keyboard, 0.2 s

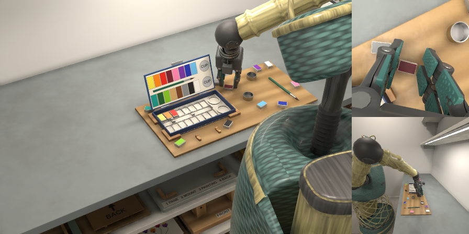R 171 1020 1418, 8 94 34, 98 0 -22, 34. Camera 1827, 0 64 77, 100 1 0

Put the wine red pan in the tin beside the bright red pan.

> f3
